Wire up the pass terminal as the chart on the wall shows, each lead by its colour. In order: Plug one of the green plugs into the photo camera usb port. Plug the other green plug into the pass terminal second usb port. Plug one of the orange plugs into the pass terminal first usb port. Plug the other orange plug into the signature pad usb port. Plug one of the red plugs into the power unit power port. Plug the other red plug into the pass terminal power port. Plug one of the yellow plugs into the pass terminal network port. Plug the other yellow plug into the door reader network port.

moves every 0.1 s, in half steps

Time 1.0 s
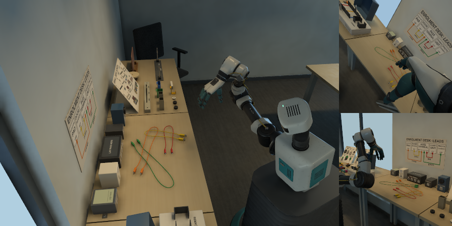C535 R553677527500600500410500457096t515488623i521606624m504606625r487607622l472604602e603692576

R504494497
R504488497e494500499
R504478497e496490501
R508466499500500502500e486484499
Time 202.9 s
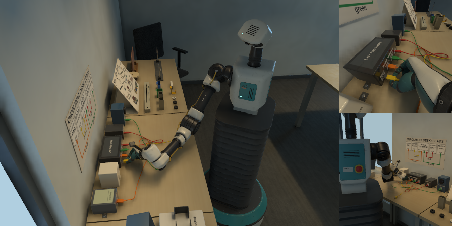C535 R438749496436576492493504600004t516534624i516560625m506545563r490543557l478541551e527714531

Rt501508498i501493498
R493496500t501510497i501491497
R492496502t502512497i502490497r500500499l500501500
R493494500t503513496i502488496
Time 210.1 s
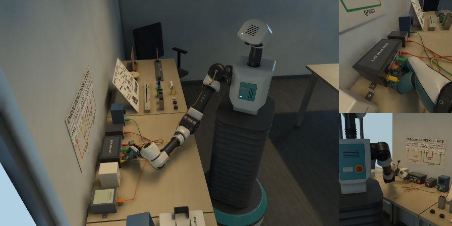C535 R434747496433573486484504599008t515531624i516564625m506545562r490543556l478542551e526715534

R518466501t500497500m500499506r500499504l500499503
R530466504i499500500r500497505l501498505
R536468506r500499506l501499503
R526478504m500500506r500500504
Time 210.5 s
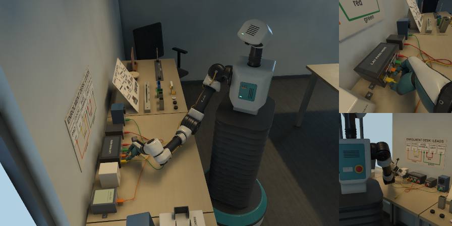C535 R439740496433573486484504599011t515529624i515565625m506544568r490540561l478540556e528718536

Rt500500501r500501504l500500502
Rm500500505r500500502
Rr500500502
Ri500501500m500500502l500500502
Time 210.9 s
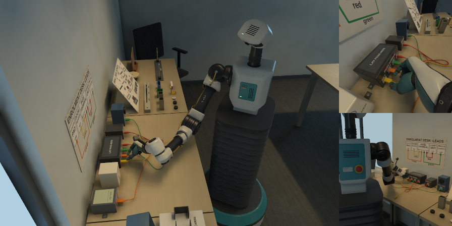C535 R440740496433573486484504599011t515529625i515565625m507543574r490541565l478540558e528718536

Rr500500501
hold
Rl501499501
R504494500t500503500i500496500
R518488494502492501500t501506499i501496499m500500499l501499500
R532482486502482501500t500502500i500497500m499500500
R537484481502472501500t501506499i501495499m500500499
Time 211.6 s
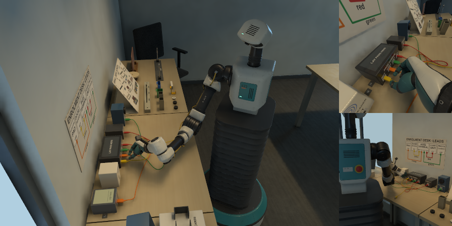C535 R443738495434573483478503597005t515533624i516562625m506543574r490541566l479539559e531720537

R532486478502466501500t500499500i500500501m500500501
R528490473503464502500
R525492471503462502500
R522494471503462502500
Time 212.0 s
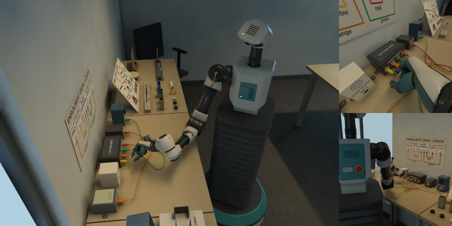C535 R449736488440573468454501589006t515532624i516562626m506543575r490541566l479539559e536725542

R522494471502464501500
R520496470502464501500m500500499
R520496470502464501500
R520498470503462502500
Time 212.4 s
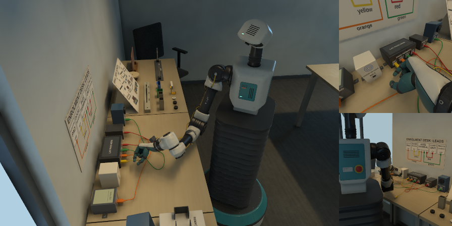C535 R453736481450574455432499573006t515532624i516562626m506543574r490541566l479539559e539728546

R518496471502462504500
R516498470501464503500
R516498470502464501500
R516500470502462501500
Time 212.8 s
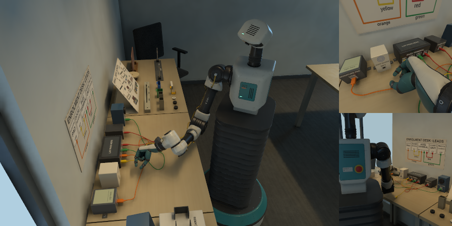C535 R457737474463574444415497552006t515532624i516562626m506543574r490541566l479539559e541729549

R515500472501462503500
R515504472501466503500
R513506475501470503500
R509502485501482503500
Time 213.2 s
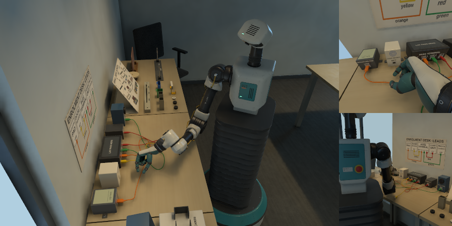C535 R460738467477574437404495529006t515532624i516562626m506543574r490541566l479539559e540730553

hold
R504496500500498500500
hold
R502496501
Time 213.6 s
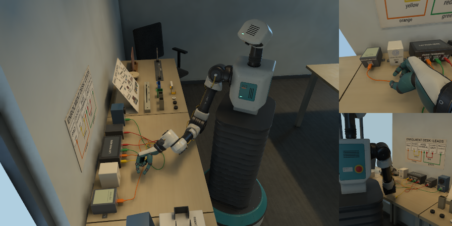C535 R460738467479574437403494525006t515532624i516562626m506543574r490541566l479539559e540730553

hold
B494499502
B484497505
B472495509
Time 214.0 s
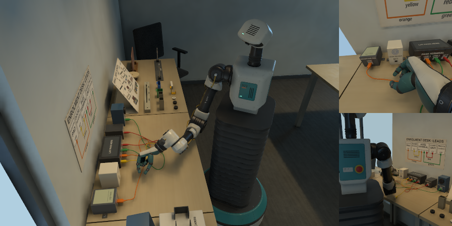C535 R462739469479575437403494525006t515532624i516562626m506543574r490541566l479539559e540730556

B461493512
B452491515
B445489518
B439488520
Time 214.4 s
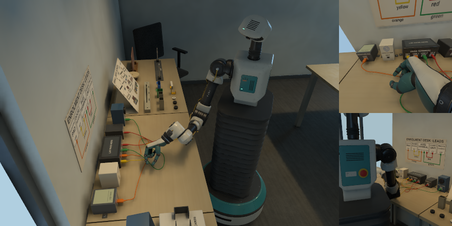C535 R472738484482574436402494520006t515532624i516562626m506543574r490541566l479539559e545730572

B435487521
B435487520
B436487520
B439488519
